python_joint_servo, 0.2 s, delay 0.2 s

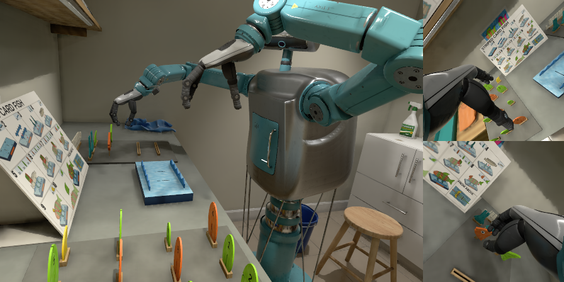R joints 111 46 -100 96 -118 61 -121, 639 -233 146, 6 0 -100, 100 0 6, 22, tips 15 29 124, 24 65 125, 7 65 126. L joints -14 113 58 124 95 -79 54, 449 288 317, 0 0 -100, -100 0 0, 96, tips 15 12 123, 21 -106 124, 4 -106 125. Torso joints 224. Base. Camera 631 842 399, -31 -91 -28, -95 29 9
right.servo_j([1.935, 0.807, -1.754, 1.677, -2.062, 1.065, -2.106])
right.gripper.move(0.022)
right.move_thumb(0.015, 0.029, 0.124)
right.move_index(0.024, 0.065, 0.125)
right.move_middle(0.007, 0.065, 0.126)
left.servo_j([-0.245, 1.978, 1.014, 2.165, 1.661, -1.375, 0.944])
left.gripper.move(0.096)
left.move_thumb(0.015, 0.012, 0.123)
left.move_index(0.021, -0.106, 0.124)
left.move_middle(0.004, -0.106, 0.125)
torso.move(0.224)
base.move(0.000, 0.000, 0.000)

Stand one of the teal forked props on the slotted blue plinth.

right.servo_j([1.937, 0.812, -1.753, 1.684, -2.062, 1.067, -2.104])
right.gripper.move(0.021)
right.move_index(0.023, 0.065, 0.125)
left.servo_j([-0.241, 1.978, 1.016, 2.168, 1.664, -1.378, 0.947])
base.move(0.093, 0.025, -0.008)
